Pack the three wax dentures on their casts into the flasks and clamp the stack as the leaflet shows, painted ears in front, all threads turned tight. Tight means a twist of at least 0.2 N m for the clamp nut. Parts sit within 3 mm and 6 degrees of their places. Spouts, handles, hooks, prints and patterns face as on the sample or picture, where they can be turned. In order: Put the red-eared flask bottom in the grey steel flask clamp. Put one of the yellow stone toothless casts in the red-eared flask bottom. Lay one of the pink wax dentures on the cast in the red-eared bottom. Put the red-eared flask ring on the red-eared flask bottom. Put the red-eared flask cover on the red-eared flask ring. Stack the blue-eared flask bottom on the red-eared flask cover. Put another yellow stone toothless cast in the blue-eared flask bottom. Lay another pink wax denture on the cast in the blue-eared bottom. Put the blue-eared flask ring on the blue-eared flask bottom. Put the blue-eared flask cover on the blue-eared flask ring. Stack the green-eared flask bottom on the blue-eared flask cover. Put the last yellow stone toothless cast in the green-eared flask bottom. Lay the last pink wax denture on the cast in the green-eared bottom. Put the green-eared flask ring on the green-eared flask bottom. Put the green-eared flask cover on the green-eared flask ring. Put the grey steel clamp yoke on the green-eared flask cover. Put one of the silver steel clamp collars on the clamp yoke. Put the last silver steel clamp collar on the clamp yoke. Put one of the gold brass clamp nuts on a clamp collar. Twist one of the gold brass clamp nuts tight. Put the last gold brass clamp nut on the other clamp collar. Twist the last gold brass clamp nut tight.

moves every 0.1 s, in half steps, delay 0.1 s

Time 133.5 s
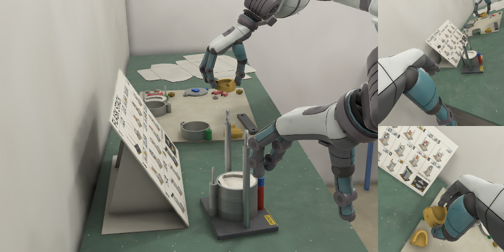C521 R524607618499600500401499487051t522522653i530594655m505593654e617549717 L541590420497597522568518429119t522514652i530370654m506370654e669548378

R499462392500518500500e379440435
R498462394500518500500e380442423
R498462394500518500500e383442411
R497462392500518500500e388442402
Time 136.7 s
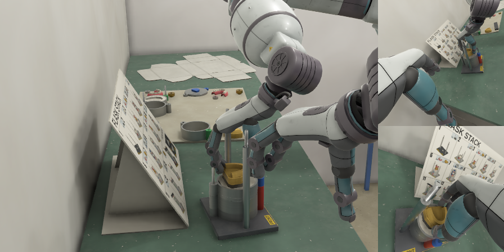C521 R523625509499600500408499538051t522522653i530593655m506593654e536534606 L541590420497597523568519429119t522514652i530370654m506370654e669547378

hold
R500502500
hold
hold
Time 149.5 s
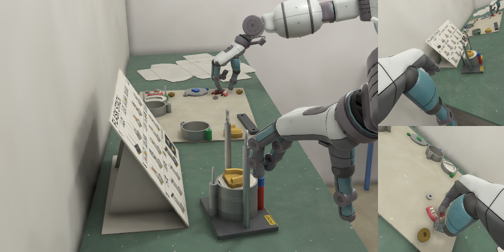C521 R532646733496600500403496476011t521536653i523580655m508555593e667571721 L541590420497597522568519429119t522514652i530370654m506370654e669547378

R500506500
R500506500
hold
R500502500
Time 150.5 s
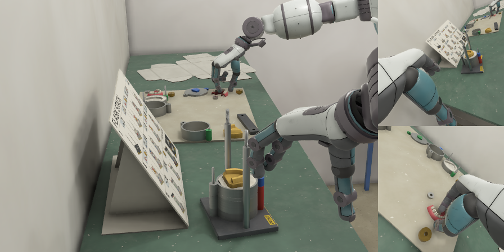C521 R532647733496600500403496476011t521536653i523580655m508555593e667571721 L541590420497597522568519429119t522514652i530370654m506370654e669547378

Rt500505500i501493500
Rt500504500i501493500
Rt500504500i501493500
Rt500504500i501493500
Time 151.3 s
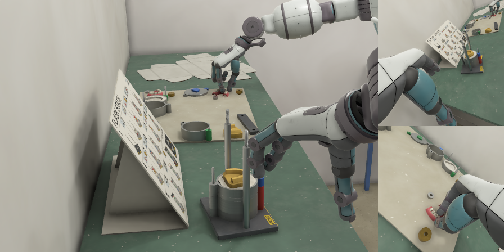C521 R532647733496600500403496476000t521542653i525569655m508555592e667571721 L541590420497597523568519429119t522514652i530370654m506370654e669547378

Rt501506499i500495499m500500496
Rt501504499i500497499m500500496
R500496500i501496499m500500496
R500488500m500500496
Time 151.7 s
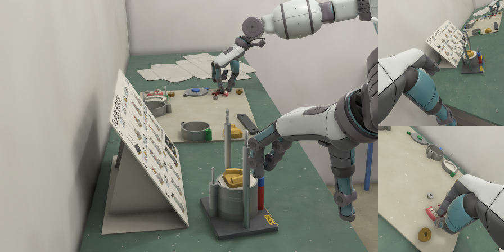C521 R532647733496600500403496476000t521543653i524569655m508554586e666570721 L541590420497597522568519429119t522514652i530370654m506370654e669547378

R500474500
R500460500t501506499i500494499
R500456500
R500466500e502504500
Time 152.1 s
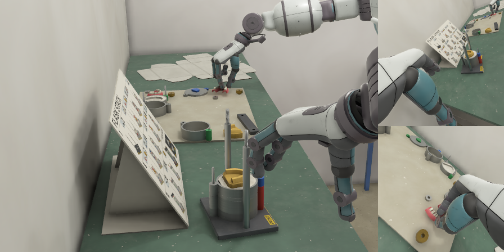C521 R532642733496600500403496476000t521543653i524569656m508554582e667570721 L541590420497597523568519429119t522514652i530370654m506370654e669547378

R500480500e500504500
Re498502500
hold
hold
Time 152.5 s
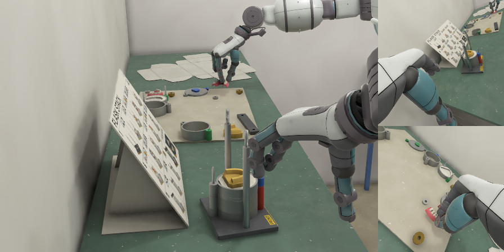C521 R532637733496600500403496476000t521543653i524569656m508554582e668571721 L541590420497597523568519429119t522514652i530370654m506370654e669547378

hold
hold
R500486500
R501470494
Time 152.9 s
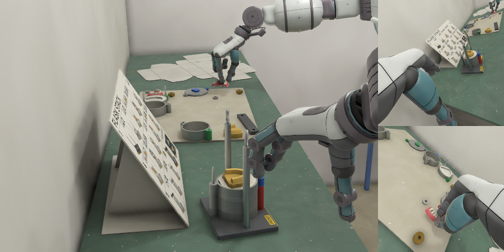C521 R532637733496600500403496476000t521543653i524569656m508554582e668571721 L541590420497597523568519429119t522514652i530370654m506370654e669547378

R501454470
R498446442e512506497
R498448416500502500500e514506497
R496456400500504500500t502507498i501494497m500501499e508498499
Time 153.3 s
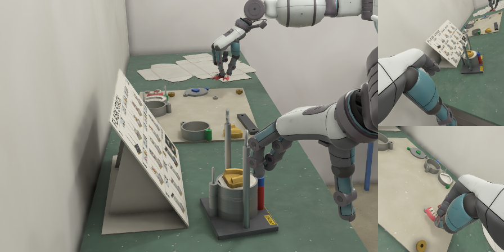C521 R532627725496600500403496477000t521543653i524569656m508554582e670571721 L541590420497597523568519429119t522514652i530370654m506370654e669547378

R499470390500506498500t502508498i501492497m500501498e506494501
R497468388498508498500t502509497i501492497m500501497e500496502
R497468388498510500500t502510497i502490497e490496501
R497470390498510500500t502511497i502489496e488492503
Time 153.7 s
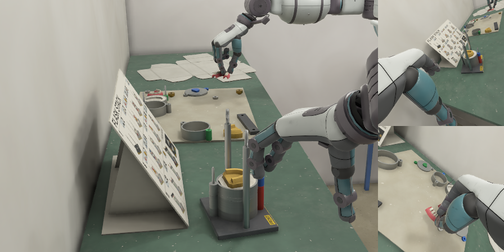C521 R531620702497600500402497482000t521544653i524569655m508556580e671570721 L541590420497597522568519429119t522514652i530370654m506370654e669548378

R499474390498510500500i502488496e480486504
R499478390500510498500e468488505
R497472388500512500500e456486504
R497474388498512500500e450484505
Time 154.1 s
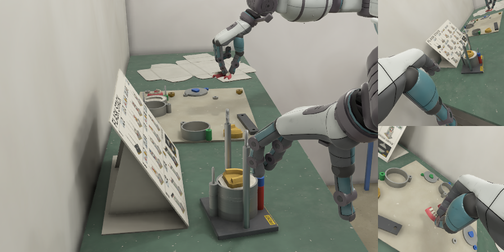C521 R531614679497600501401497490000t521544653i525568655m508556579e667568721 L541590420497597522568519429119t522514652i530370654m506370654e669547378

R497474390498512500500
R499474390498512500500
R499474388500512500500
R497474388500510498500
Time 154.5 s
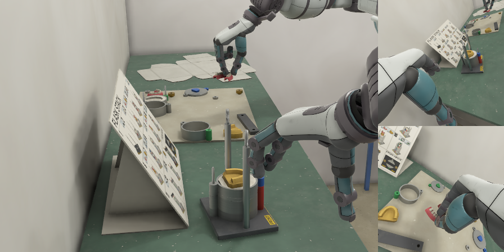C521 R530608655496600500400496499000t521543653i525568655m508556579e654563722 L541590420497597522568519429119t522514652i530370654m506370654e669547378

R497472388500510498500
R497474390500512500500
R497474390500512500500
R497474390500512500500e376442464
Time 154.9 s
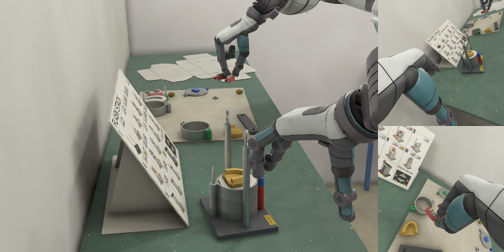C521 R530603631496600501400496508000t521544653i525568655m508556579e633554721 L541590420497597522568518429119t522514652i530370654m506370654e669547378

R497472388500512500500e371430454
R497472388500512500500
R499472388500512498500
R499474390500512498500t503512496i502489496m500500499e371440416
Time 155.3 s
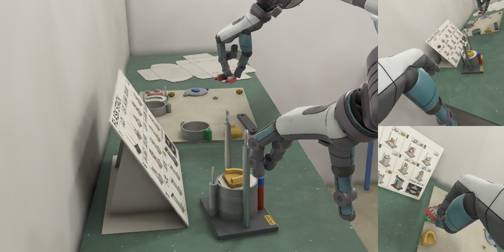C521 R529597607496600501401496516000t521544653i525568655m508556579e606541711 L541590420497597522568518429119t522514652i530370654m506370654e669547378

R497472390500512500500e378436405
R497472388500512500500e386436399
R497474388500512500500e395438392
R497474388500510500500e404446385
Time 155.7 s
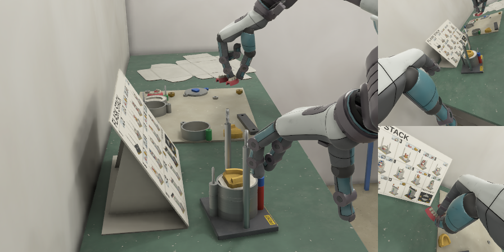C521 R529591584497600501403497526000t522544653i525569655m508556578e580528692 L541590420497597522568518429119t522514652i530370654m506370654e669547378

R499474390500510500500e414456382
R499474390500512500500e424454377
R497476390500512500500e431462374
R497478388500512500500e441464371
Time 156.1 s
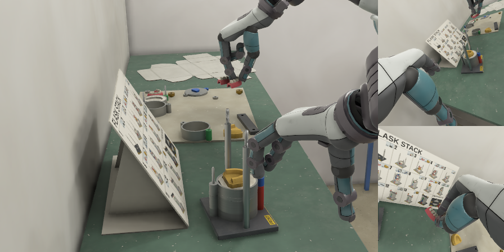C521 R528586560497600502406497534000t522544653i525569655m508556578e561517667 L541590420497597522568518429119t522514652i530370654m506370654e669547378

R499482388500510500500e449472372
R499484386500508500500e467454371
R497490388498508500500e481446371
R497494388498506500500e484464375
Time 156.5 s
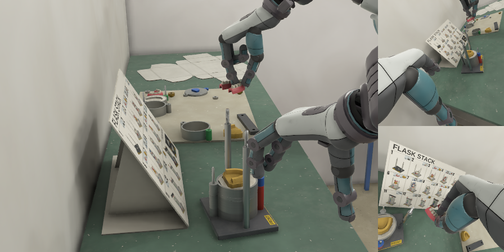C521 R528582536497600502409497541000t522544653i525569655m508556578e550509640 L541590420497597522568518429119t522514652i530370654m506370654e669547378

R499502388498504502500e480488379
R497520392500502500500e479508384
R497546410e478524404
R498576434498500500500e478540422
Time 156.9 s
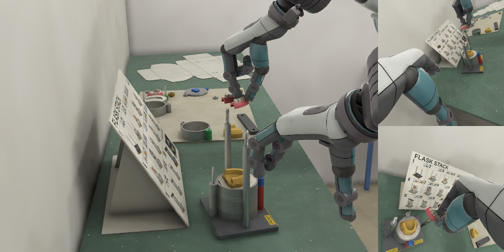C521 R527584512498600502410497543000t522544653i525569655m508556578e546505613 L542590420497597522568518429119t522514652i530370654m506370654e669547378

R498598464e477552448
R499608488e477558470
R500608502e478560482
R500596504e482554484
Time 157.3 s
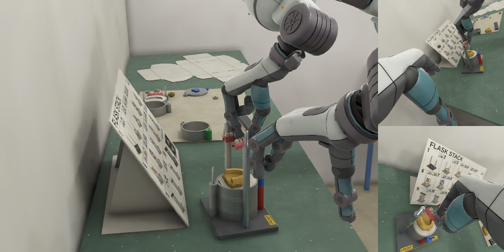C521 R527605505498600502410497544000t522544653i525569655m508556578e542515601 L541590420497597522568519429119t522514652i530370654m506370654e669547378

R500568502
R500544500500500500500t503509497i501491497
R500518500t503511497i501490496
Rt503507498i501493498
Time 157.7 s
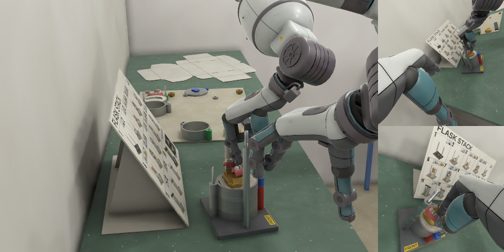C521 R527618505498600502410497544000t522544653i525569655m508556578e539524598 L541590420497597522568519429119t522514652i530370654m506370654e669547378

R500500502t502505499i500496499m500500501
Rm500500502
R500500500500502500500
R500502500502510502500m500499502
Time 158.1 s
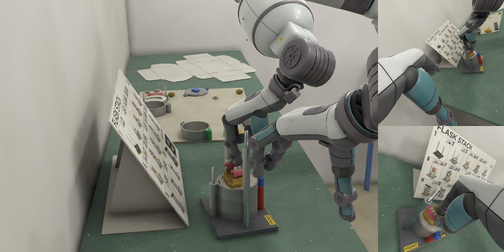C521 R527618506498600502410497544000t523543653i524570655m508556580e539524598 L541590420497597522568519429119t522514652i530370654m506370654e669547378

R502506500502516504500
R502510498502516504500
R500510498502512502500
R500512500
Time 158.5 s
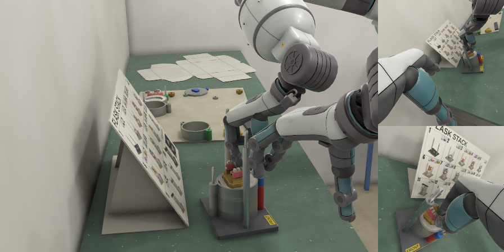C521 R527620505496600504415495552000t523543653i524570655m508555581e538526595 L541590420497597522568519429119t522514652i530370654m506370654e669547378

R500512502502502500500
R500512500
R500510500
hold
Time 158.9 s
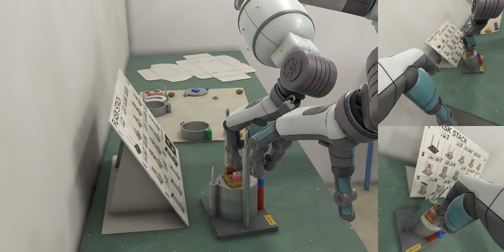C521 R527622506496600505416494554000t523543653i524569655m508555581e538527593 L541590420497597522568519429119t522514652i530370654m506370654e669547378

hold
Rt500506498i501494498
Rt500507498i501492497m500501499
Rt501506498i501494498
Rt500502500i500498500m500500499
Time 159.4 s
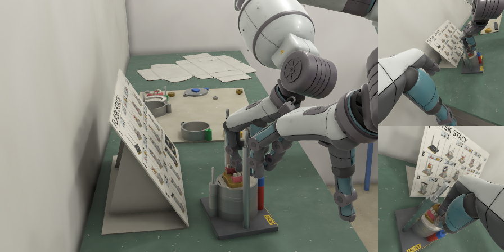C521 R527622506496600505416494554000t522543653i524569655m508555581e538528593 L541590420497597522568519429119t522514652i530370654m506370654e669547378

R500498500t501500500i500501500m500499501e502492500
R500488500t501499500i500501500e504486500
R500472500i500501500e505482506
R500442500t500499500i500501500e509468509
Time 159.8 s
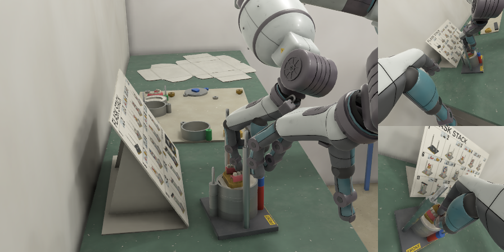C521 R527621506496600505416494554000t523542653i524570655m508555581e538527593 L541590420497597523568519429119t522514652i530370654m506370654e669547378

R502418500t499496500i499506500m500500503e514452515
R500396500t499493500i499509499e518442518
R500392504500500500500t499495500i499507500m500497506e520442522
R494394517t499498500m500498505e522442536
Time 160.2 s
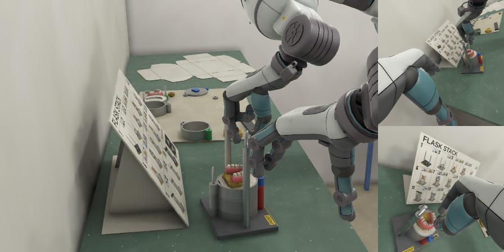C521 R527603506496600504416494554008t522537653i524577655m509554584e541517596 L541590420497597523568519429119t522514652i530370654m506370654e669547378

R486402538t500501500i500501500m500499505e521448552
R475430569500498500500t500501500e518464579
R467460592500494498500m500501502e514484603
R462484604500492498500m500501502e516494617
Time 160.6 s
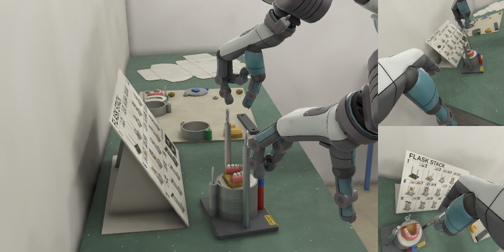C521 R524585516495600504415494553008t522537653i524579655m509552590e545507607 L542590420497597523568519429119t522514652i530370654m506370654e669547378

R462500608500488500500m500501502
R462508608500484500500m500501502
R462512606502480500500e529520628
R464516606502478498500e536522625
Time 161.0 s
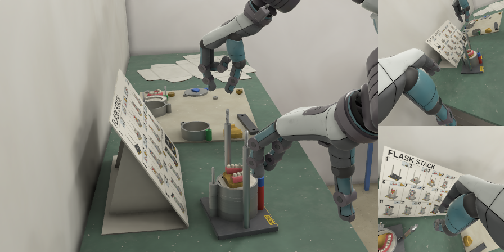C521 R515585539496600504410495544009t522537653i524579655m509554592e549508633 L541590420497597523568519429119t522514652i530370654m506370654e669547378

R464518606500476498500e545528628
R464524606500476500500e549538626
R462526606500474500500e554544617
R464528604500474498500e559546613
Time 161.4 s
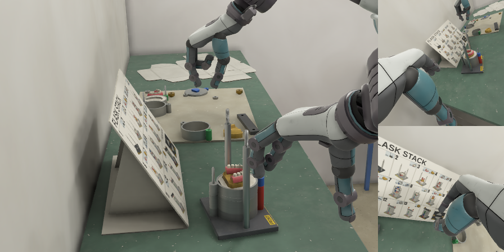C521 R508589561496600504404495527009t522537653i524579655m509554593e558514660 L541590420497597523568519429119t522514652i530370654m506370654e669547378

R464528604500476498500e565546608
R464528604500476500500e568548600
R464528604500476500500e571546591
R462528604500476500500e575546587
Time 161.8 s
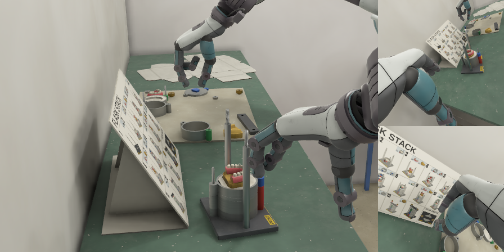C521 R500595583496600504400496509009t522537653i524579655m509554593e571524683 L541590420497597523568519429119t522514652i530370654m506370654e669547378

R462528604498476498500e572550575
R464526604498474498500e571544565
R464528604500474500500e568538558
R464528604500476500500e561538548
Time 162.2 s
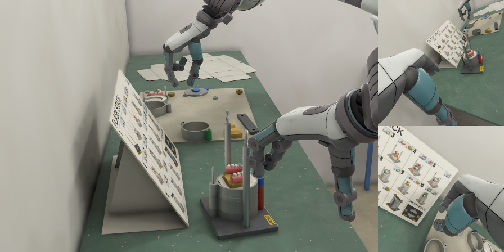C521 R492601606497600503401497490009t522537653i524579655m509554593e586533699 L541590420497597523568519429119t522514652i530370654m506370654e669547378

R462528604500476500500e554532539
R462530606498476498500e547528532
R462528604498474498500
R462526604500474500500
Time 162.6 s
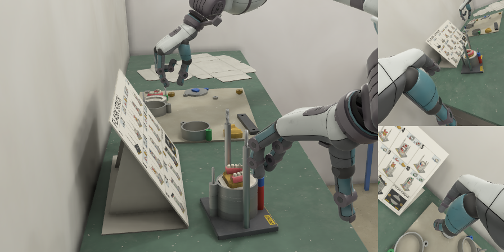C521 R484607628498600502404498473009t522537653i524579655m509554593e597540707 L541590420497597523568519429119t522514652i530370654m506370654e669547378

R464528604500476500500
R462526604500476500500e511518507
R462528604500476498500e502514502
R462530604500476498500e492514497
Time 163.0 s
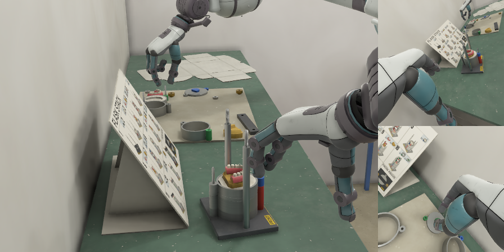C521 R477613650498600501411499455009t522537653i524579655m509554593e602545710 L541590420497597523568519429119t522514652i530370654m506370654e669547378

R464532604500480498500
R462530602500484500500
R466538600502486500500
R468546588502490500500
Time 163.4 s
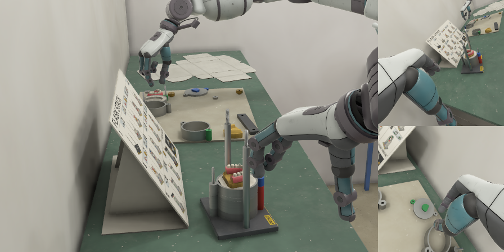C521 R469619672499600500418499443009t522537653i524579655m509554593e599550709 L541590420497597522568519429119t522514652i530370654m506370654e669547378

R475552571502494500500e475522486
R486548542e479514490
R495534515e489506495
R500518500
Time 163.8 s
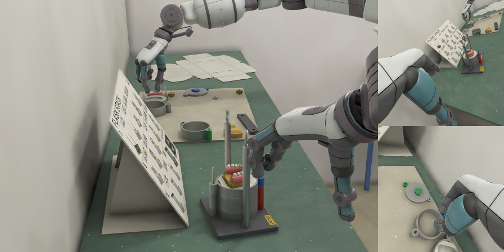C521 R465630685500600500420500440009t522537653i524579655m509554593e594554707 L541590420497597522568519429119t522514652i530370654m506370654e669547378

hold
hold
hold
hold
Rt499495501i500507502m500500505
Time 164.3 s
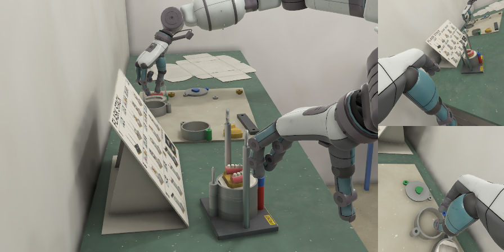C521 R465631685500600501420500440009t522537653i524579655m509554593e594555706 L541590420497597523568519429119t522514652i530370654m506370654e669547378

Rt499480503i499524503m499505525
Rt499462502i502538501m497531551
Rt501460498i505536497m497558551
Rt501470496i507525496m499567531
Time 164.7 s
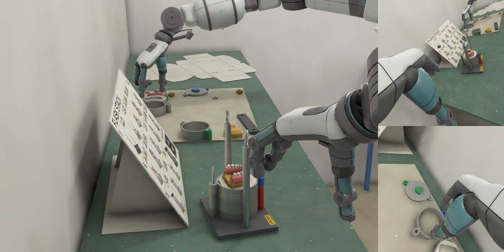C521 R465631685500600501420500440064t521508656i524612658m506571636e594555706 L541590420497597523568519429119t522514652i530370654m506370654e669547378

hold
Rm500521500
hold
Ri500503499
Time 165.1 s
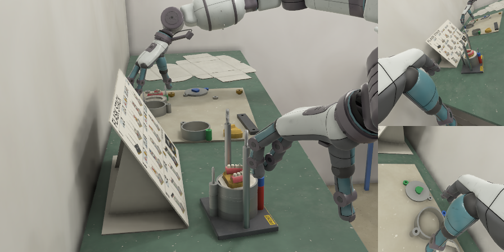C521 R465631685500600501420500440119t522487652i530627654m506629654e594555706 L541590420497597522568519429119t522514652i530370654m506370654e669547378

Rm500501500
R500502500t500507501i500499500m500498500
R500508500t500510501i500495500m500494500
R500518500t500508501i500496500
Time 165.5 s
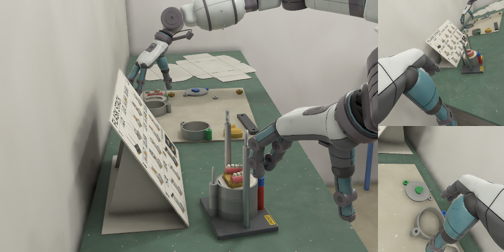C521 R465631685500600501420500440116t522491652i530625655m506629654e594555706 L541590420497597523568519429119t522514652i530370654m506370654e669547378

R500536498i500501499m500494501
R500550498i500504498m500495500
R500556500i500505498m500496500
R498550500t500501501i500509498m500501500
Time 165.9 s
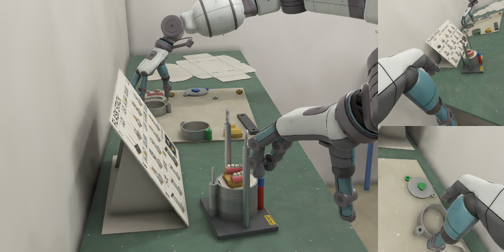C521 R465639684500600501420500440103t522496653i529618657m506621654e593557706 L541590420497597522568519429119t522514652i530370654m506370654e669547378

R500536500t500505501i500506498m500500501
R500522500t499500500i500507498m500499500
Rt500499500i500502499e496498498
hold
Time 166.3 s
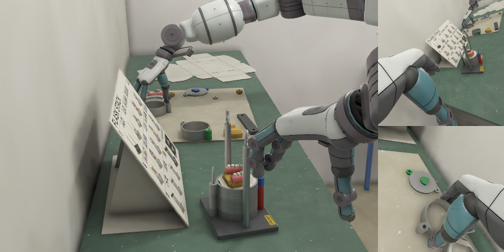C521 R465646685500600501420500440103t521498654i529622656m506620655e591561705 L541590420497597522568519429119t522514652i530370654m506370654e669547378

Rt500499500
hold
Rt500501500i501504498m500498500
Rt500503500i501508498m500495500
Ri500509498m500495500
Rt500503500m500495500
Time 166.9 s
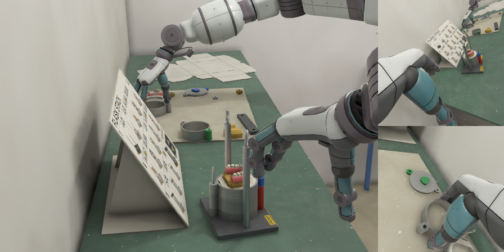C521 R465646685500600501420500440100t522498654i530620656m506618655e591560705 L541590420497597522568519429119t522514652i530370654m506370654e669547378

Rt500503500m500495500
Rm500495500
Rt500503499m500495500
Rm500495500
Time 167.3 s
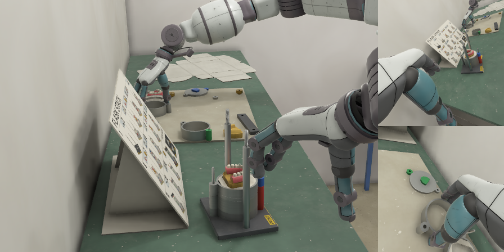C521 R465646684500600501420500440096t522502654i529625655m506611655e591560705 L541590420497597523568519429119t522514652i530370654m506370654e669547378

Rt500499500m500499500
Rt500512501i500494501m500496499
Rt501526500i500486503m500492499
Rt501535498i500481504m500488499
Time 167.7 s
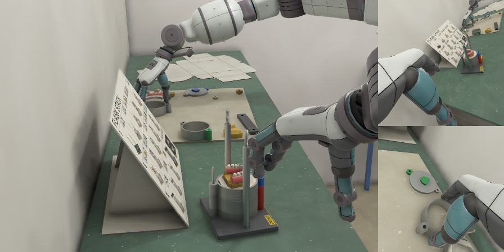C521 R465646685500600501420500440092t522503653i529623656m506609654e591560705 L541590420497597523568519429119t522514652i530370654m506370654e669547378

Rm500486499
R500494500t501533497i500487501m501484498
R500484500
R500466500
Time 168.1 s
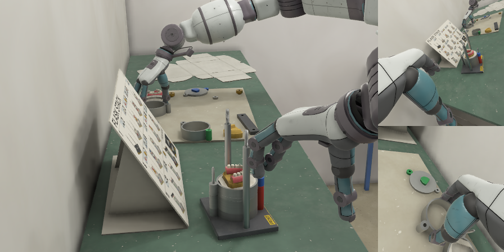C521 R465645685500600501420500440084t522508654i530613658m505611655e591560705 L541590420497597522568519429119t522514652i530370654m506370654e669547378

R502454500m501483498
R502456500
R500470502
R498486500
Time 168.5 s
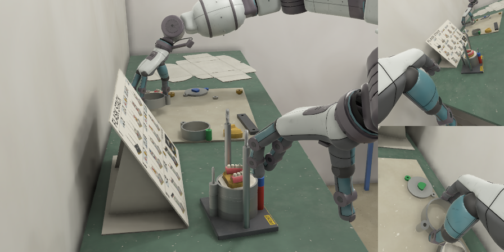C521 R465637685499600501420500440084t523508654i530613657m505611655e593558706 L542590420497597523568519429119t522514652i530370654m506370654e669547378

R498496500
hold
hold
R502486500
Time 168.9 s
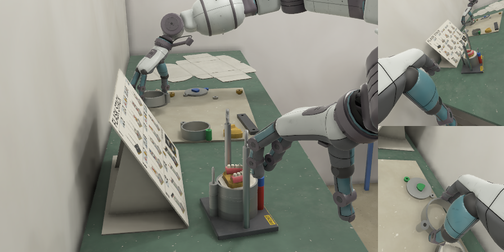C521 R465636685500600501420500440084t523508654i530613657m505611655e593557706 L541590420497597522568519429119t522514652i530370654m506370654e669547378

R502470496e502484502
R505446485500496500500e506476503
R509428469500492500500e511474505
R519422448500484500500t499532497i499489501e511472505
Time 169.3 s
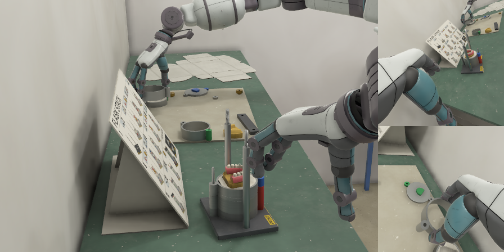C521 R465628683499600501421500439084t523508654i530613657m505611655e594555707 L541590420497597522568519429119t522514652i530370654m506370654e669547378

R527430427500476500500
R528446417500468500500
R528464417500464498500
R523474423498462498500e483492490
